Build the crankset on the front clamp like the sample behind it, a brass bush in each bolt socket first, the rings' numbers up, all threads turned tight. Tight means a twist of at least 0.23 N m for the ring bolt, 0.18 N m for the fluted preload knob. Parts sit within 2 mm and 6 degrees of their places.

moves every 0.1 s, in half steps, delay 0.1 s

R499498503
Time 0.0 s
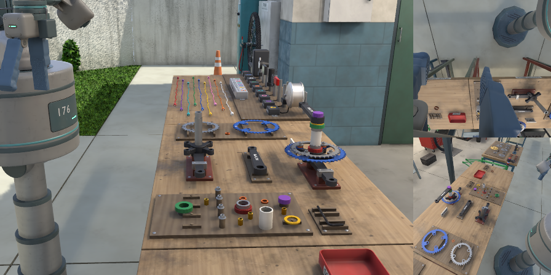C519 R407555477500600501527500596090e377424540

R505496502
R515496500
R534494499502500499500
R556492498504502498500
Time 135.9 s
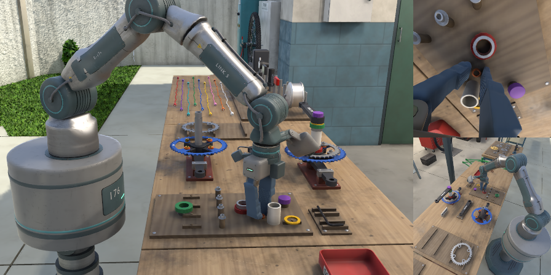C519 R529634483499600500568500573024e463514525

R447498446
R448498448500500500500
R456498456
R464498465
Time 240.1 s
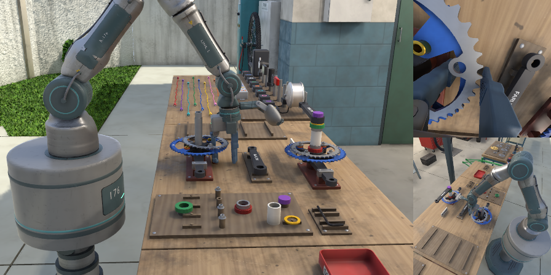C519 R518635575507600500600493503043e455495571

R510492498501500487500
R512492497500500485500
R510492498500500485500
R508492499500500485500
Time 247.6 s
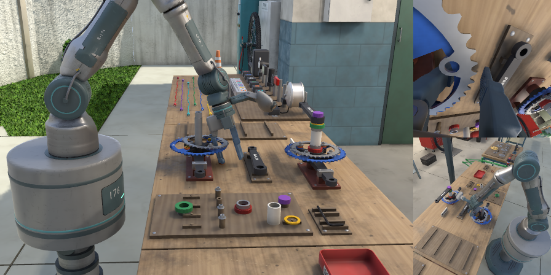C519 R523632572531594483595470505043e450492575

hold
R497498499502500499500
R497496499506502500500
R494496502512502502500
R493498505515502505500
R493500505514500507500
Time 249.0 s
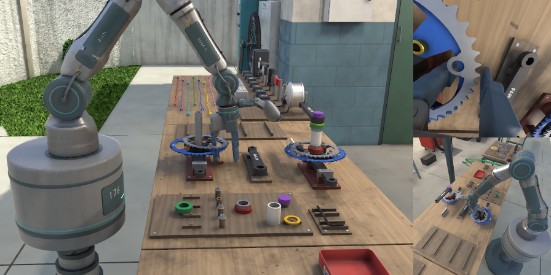C519 R519634575510599500599490503043e453494571

R494504500
R497504499500500500500
R501502497501500497500
R504498498500500494500
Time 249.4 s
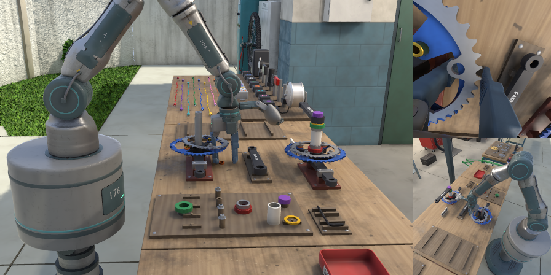C519 R518635575507600500600493503043e455495571

R508494499500500489500
R509492501500500485496
R508492499501500482500
R507492497501500482492
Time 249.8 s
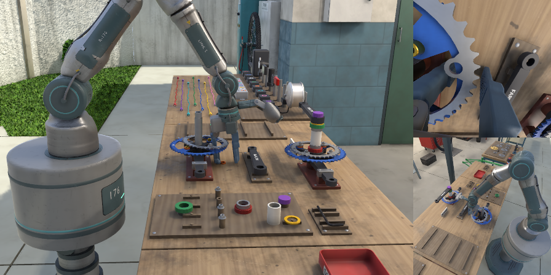C519 R520635575514599500599486503044e453494571

R505494496500500485500
R504496498502500488497
R504498498501500491500
R504500498500500494496
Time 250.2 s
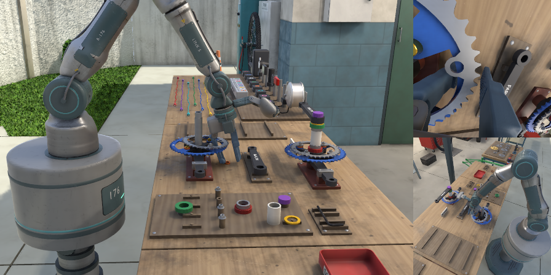C519 R521634575524597501597476503033e451492570

R497498499500500500500
R496498500500500500500
R497498499
hold
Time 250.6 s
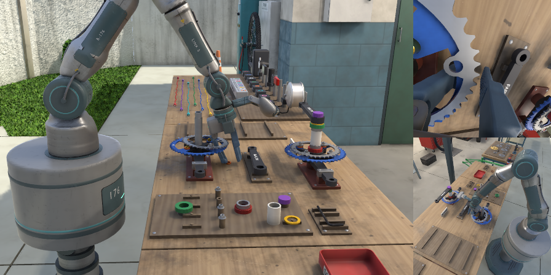C519 R521634574526597501597474503029e451492570

hold
hold
hold
hold
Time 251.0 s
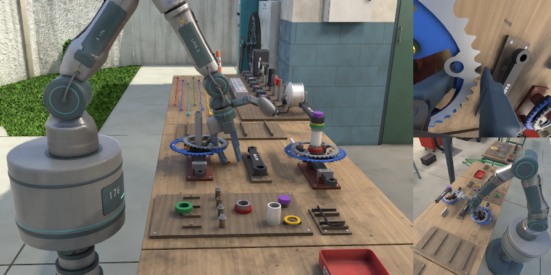C519 R521634574526596501596474503029e451492570

R497498499501500497500
hold
hold
hold
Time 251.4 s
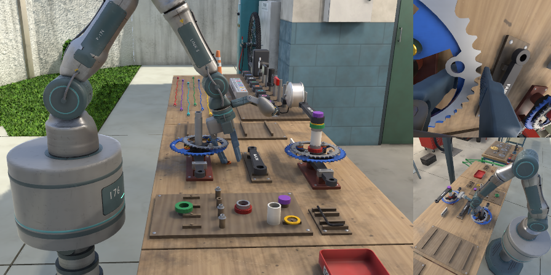C519 R521634574527596501596473503029e450492570

hold
hold
R499496498499500503504
R497494499500500504508
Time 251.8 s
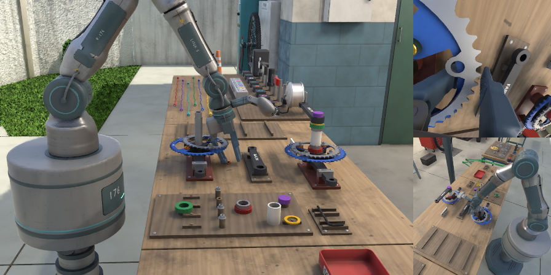C519 R521634574527596501596473503028e450492570

R496494500500500506500
R494496500499500509503
R492498501498500512500
R490498502499500513504
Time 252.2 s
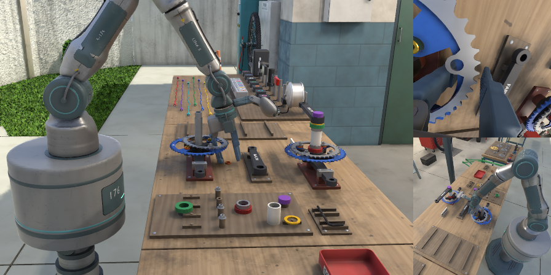C519 R521633574522597501597478503039e451492570

R489496500500500515500
R488492498499500513500
R488484498500500511500
R487474499501500508500
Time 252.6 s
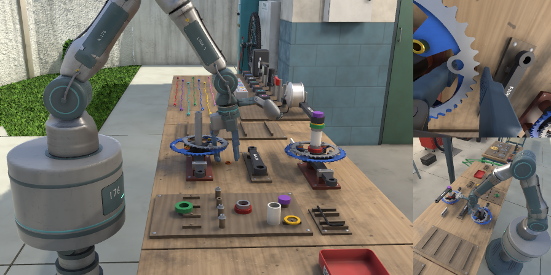C519 R519633575513599500599487503043e452493570

R490468498500500506500
R492468497
R495478498
hold
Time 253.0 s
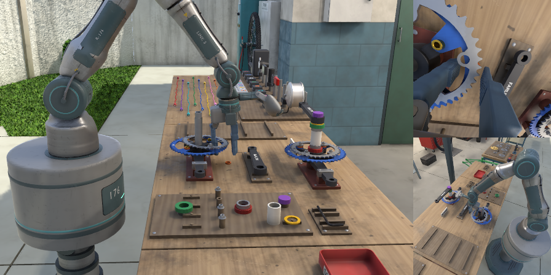C519 R517627574507600500600493503043e449491570

hold
hold
hold
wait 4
R497488499
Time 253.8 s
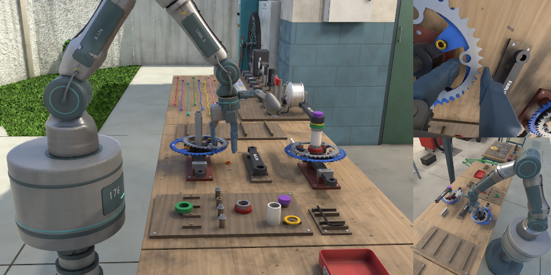C519 R517626574507600500600493503043e448491570

R497478499
R496460500
R497448499500498500500
R507438501502486499500
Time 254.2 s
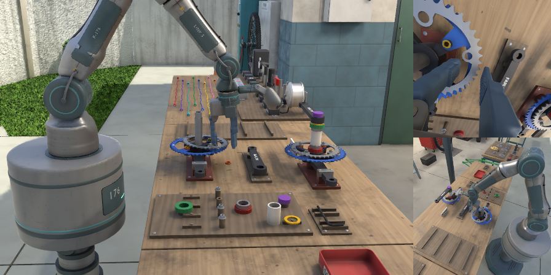C519 R517621574508600500600492504043e446489570

R519442503507470501500
R531462507511450506500
R536486509514436512493
R532504508516432517500
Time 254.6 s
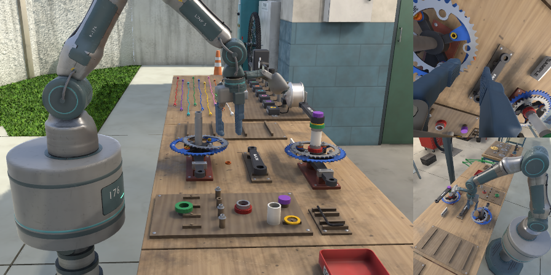C519 R522611575504600507595494530043e443487568

R521510509515430520500
R508516508514430522500
R500520504511432526500
R494526502508434529500
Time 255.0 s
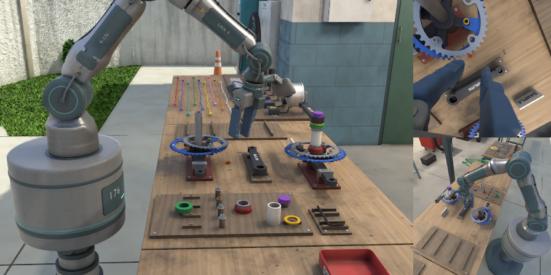C519 R526614577482597514569502573036e457496567

R488530503507434532500
R480536500502438536500
R475538497499442539500
R472538496496454538500
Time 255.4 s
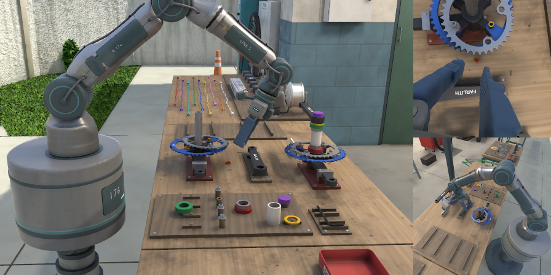C519 R524621578454589502526511596036e471510570

R472534496495466535500
R474524496494480526500
R481516497497488519500
hold
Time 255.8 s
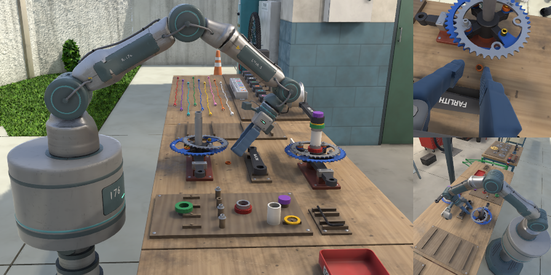C519 R519628577436576487501517599036e481524576

hold
hold
R497498499
hold
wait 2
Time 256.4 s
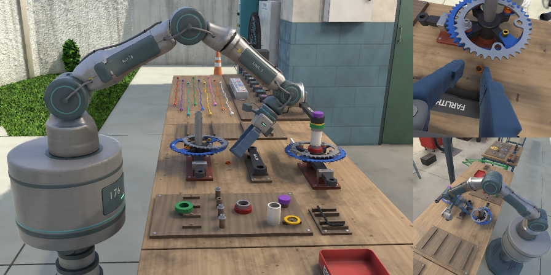C519 R518629577435574487499517599036e482527577

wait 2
R491500495
R485504489
R475506482
R470508480
R474508485
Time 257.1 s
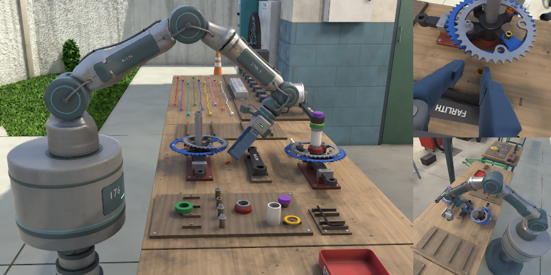C519 R516630575434574487499517599036e481525576

R484508494
R492506497
R496504500
R496502500
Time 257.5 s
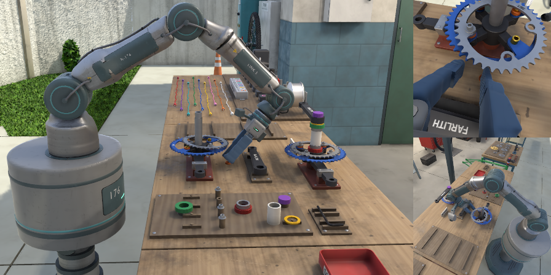C519 R512632573435574487499517599036e481524575

hold
R497500499
hold
hold
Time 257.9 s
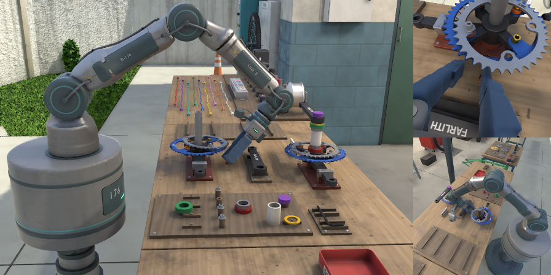C519 R512633573435574487499517599036e481524575

hold
R499496503500498500500
R500498511500494500500
R502498521499490498500
R503498527499486498500
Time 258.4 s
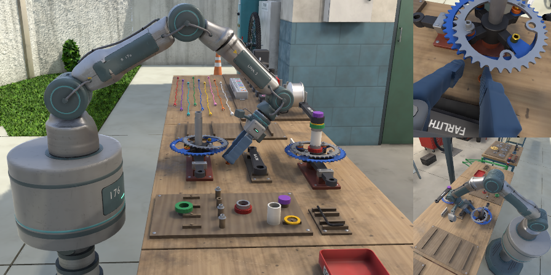C519 R512633574435574486498517599036e481524576

R502498536498480496500
R498498546500474496500
R494498552501468493500
R488498550501464493500
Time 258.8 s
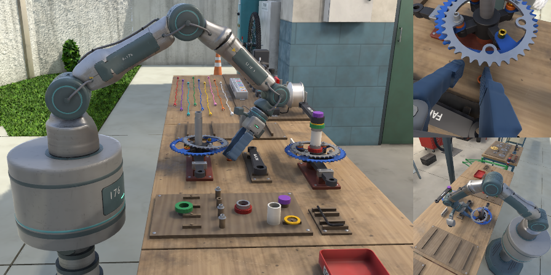C519 R513633582439576476484518597036e479524583

R484500546501462493500
R485498543503462492500
R481498538503462492500
R475498534503462492500
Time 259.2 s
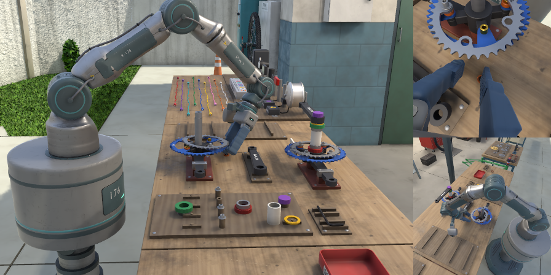C519 R511633591450578463462518591036e474520594

R472498531503462492500
R469498530506460493500
R467498529505460496500
R466496527505462496500
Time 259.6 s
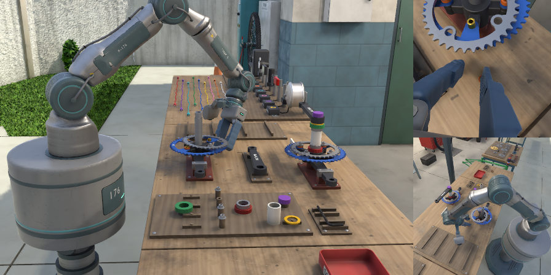C519 R506633600468582452436519574036e465513601

R463498526505462496500
R461498525505460496500
R458498524505460496500
R455498523505460496500
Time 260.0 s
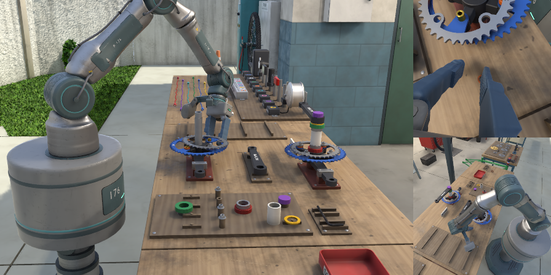C519 R499633606486584448417519553036e456506606

R450498521506460498500
R448498520504462500500
R443498519504464500500
R441498520506466498500
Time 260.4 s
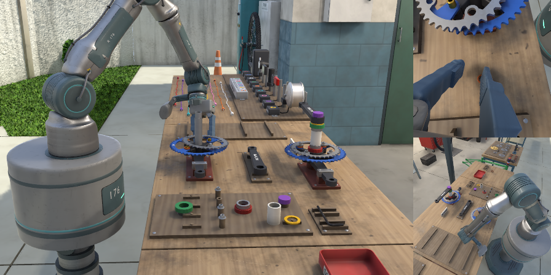C519 R489633611503586449406520527036e445499609

R440498518506470498500
R440498516504474500500
R441500514504476500500
R444498512504478500500
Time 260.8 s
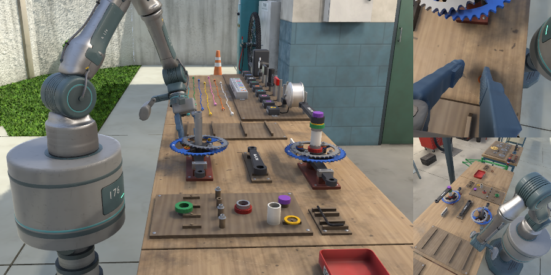C519 R477633615515587454402520505036e434494610

R447498509503484501500
R454498508503488501500
R459500506503490501500
R465498504503492501500
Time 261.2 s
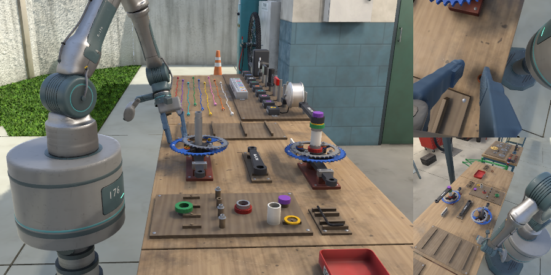C519 R466633618522588458402521492036e427491611

R470498502503494501500
R477498501501496502500
R483498501
R488498498
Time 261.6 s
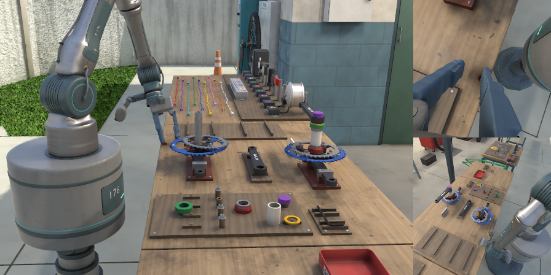C519 R461633618524589460403520488036e423490610

R493498499
hold
hold
hold
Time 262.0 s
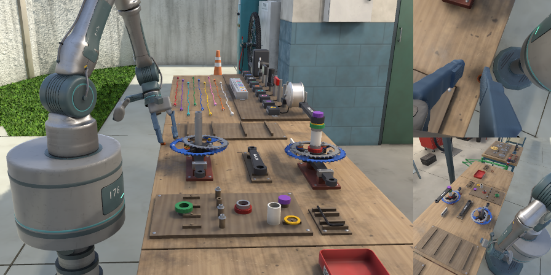C519 R459633619523589460403520488036e422489611

R495496498
R493496499502498499500
R493498499
R495498498500500500500
hold
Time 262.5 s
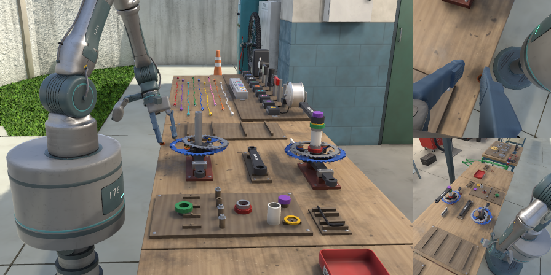C519 R458633618524589461403520487036e421489610

R498496501
R497492499
R497488499
R497486499
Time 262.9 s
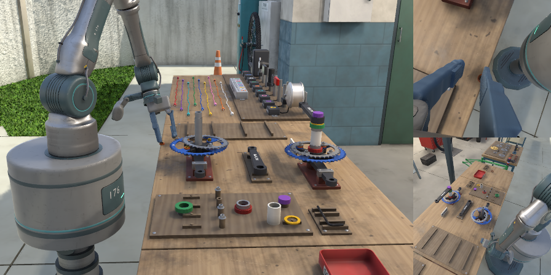C519 R458632619523589460403520487036e421489610

R497486499503500501500
R487494501521504513500
R478502500538508523491
R478504500541508526500
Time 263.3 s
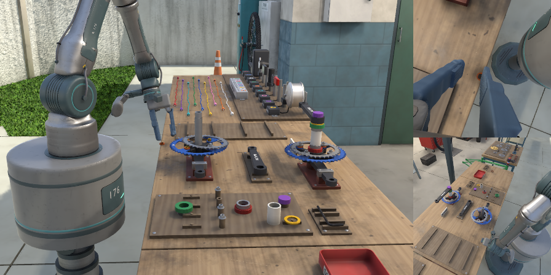C519 R457631619520592465402517489036e420486605

R484502502533504521500
R491500504518502512500
hold
hold
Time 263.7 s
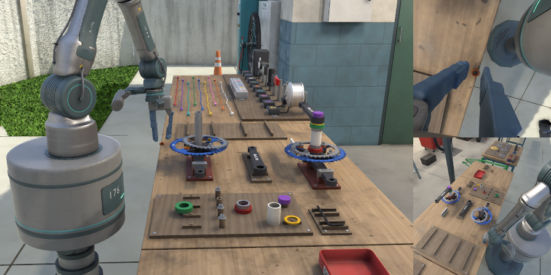C519 R454632619504599487400504496027e421483596

hold
hold
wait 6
R499510498502500499496
R501520497
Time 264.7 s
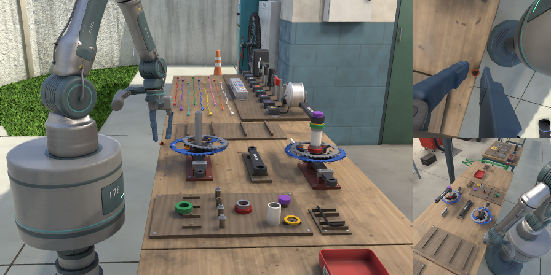C519 R454632619504599487400504496027e421483596

R503524497
R501518497
R501510497
R499504498
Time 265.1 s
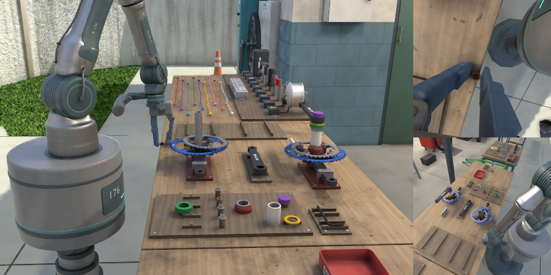C519 R454637619504599488400504496023e425485599

hold
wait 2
R497500499
hold
hold
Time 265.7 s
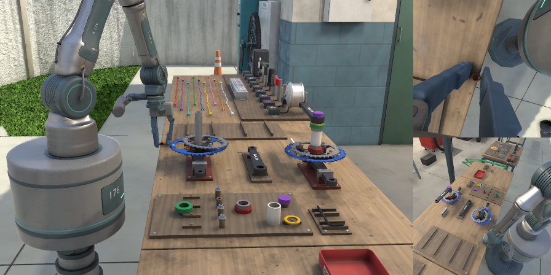C519 R455637619505599488400504496023e426486600

R497500499500500500492
hold
hold
hold
hold
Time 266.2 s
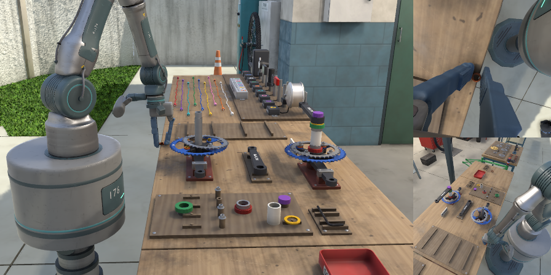C519 R455637619505599488400504496018e426486600

hold
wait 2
R497484497
R497468497
R497452499
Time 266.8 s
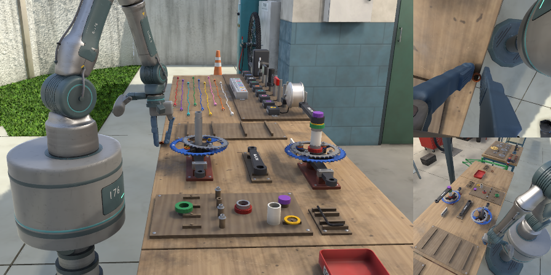C519 R455637619505599488400504496018e425485599

R501446497500498500500
R511452489499490503500
R525464477499480503500
R544464460498468505500
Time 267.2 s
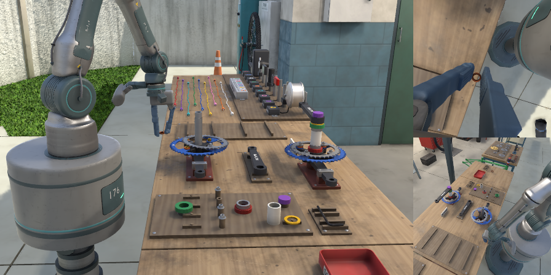C519 R456626618504599488400503491018e418481591

R558458448497456508500
R566456440496450510500
R571462436495446509500
R573470435494444507500
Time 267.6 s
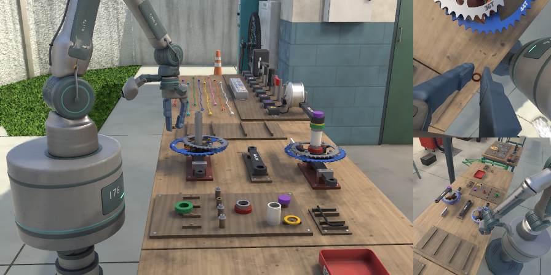C519 R469618607501599488409496460018e418479583

R574478432492442506500
R576486432490444506500
R574494432490446506500
R564502441491452504500
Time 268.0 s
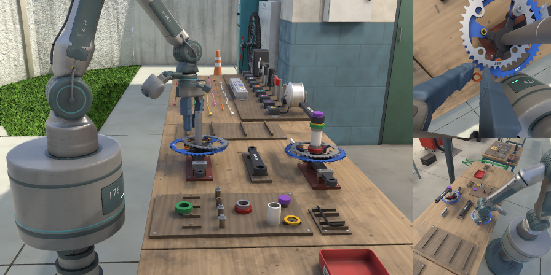C519 R485614593501599485433489427018e423480579

R552506452492460501500
R536504468493472499500
R522502480495482498500
R509500490497492499500
